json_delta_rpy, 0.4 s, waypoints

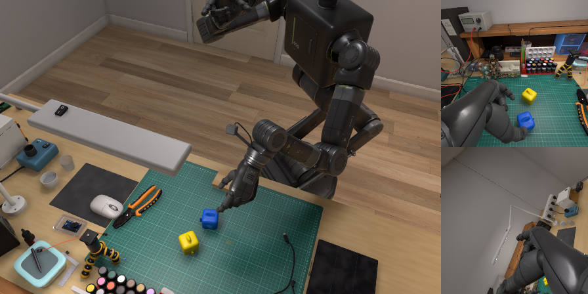R 454 100 514, 33 93 14, 94 -32 -8, 72, tips 15 -12 123, 16 105 124, 6 44 75, -10 40 66, -22 39 60. L 593 420 146, 45 -28 -85, -46 -88 4, 41, tips 15 -8 124, 15 -85 125, 6 -44 74, -10 -40 66, -21 -39 60. Camera 804 898 929, -27 -62 -74, -92 38 2

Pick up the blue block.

{"right": {"position": {"x": -0.3, "y": 0.4, "z": 0.2}, "thumb": {"thumb_x": -0.2, "thumb_y": 0.3, "thumb_z": 0.1}, "index": {"index_x": 0.1, "index_y": 0.2, "index_z": 0.4}, "middle": {"middle_x": -0.1, "middle_y": -0.7, "middle_z": 0.3}, "ring": {"ring_x": 0.0, "ring_y": 0.8, "ring_z": 0.1}, "little": {"little_x": 0.2, "little_y": 0.0, "little_z": -0.2}}, "left": {"position": {"x": 16.1, "y": -4.6, "z": -109.2}, "rotation": {"roll": 0.8, "pitch": -3.7, "yaw": -0.5}, "thumb": {"thumb_x": 0.0, "thumb_y": 0.1, "thumb_z": 0.0}, "index": {"index_x": 0.1, "index_y": 0.5, "index_z": 0.0}, "middle": {"middle_x": 0.0, "middle_y": 0.0, "middle_z": -0.6}, "ring": {"ring_x": -0.1, "ring_y": -0.3, "ring_z": 0.1}, "little": {"little_x": -0.1, "little_y": -0.3, "little_z": -0.5}}}
